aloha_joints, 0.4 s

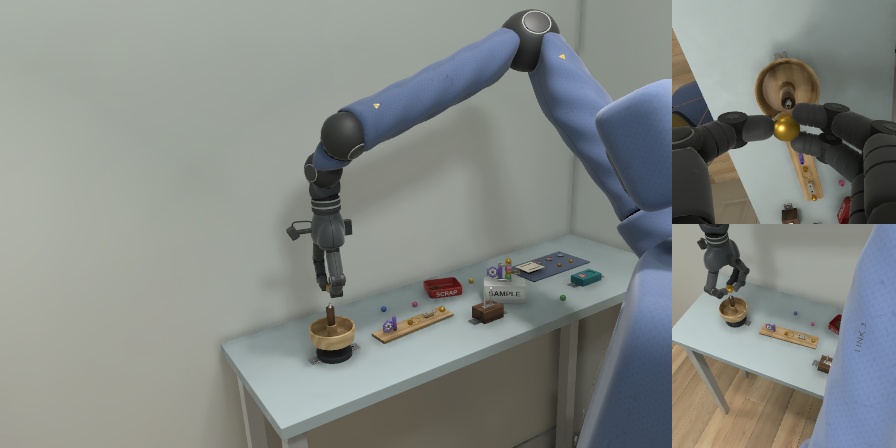R joints 141 14 -125 105 -57 42 -146, 699 15 1005, 1 1 -100, 81 -59 0, 14, tips 0 -20 158, 15 17 160, -15 17 160. Torso joints 458. Camera -81 794 1505, 66 -68 -30, -73 -67 -8
[2.461, 0.240, -2.175, 1.825, -0.998, 0.735, -2.545, 0.09, 0.000, -0.020, 0.158, 0.015, 0.017, 0.160, -0.015, 0.017, 0.160, 0.458]

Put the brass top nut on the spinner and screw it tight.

[2.459, 0.241, -2.177, 1.831, -0.999, 0.732, -2.544, 0.00, 0.000, -0.012, 0.154, 0.015, 0.010, 0.157, -0.015, 0.009, 0.157, 0.458]
